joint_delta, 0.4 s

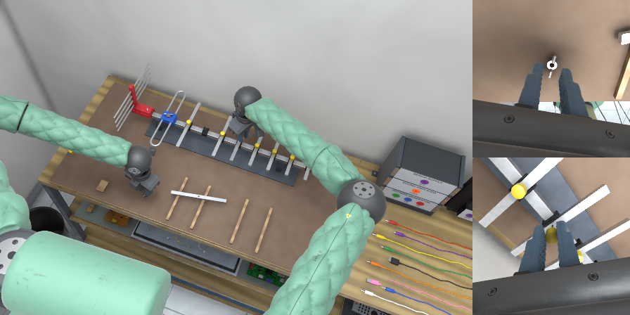R joints 86 10 -104 76 -91 74 -8, 844 132 158, 0 0 -100, -97 26 0, 15. L joints 82 66 -118 126 64 -64 64, 530 335 56, 0 0 -100, -6 -100 0, 22. Torso joints 846. Camera 48 -202 1455, 47 20 -86, 50 -86 7

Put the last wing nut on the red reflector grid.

R494495500490501498498485 L492496500494494506502500
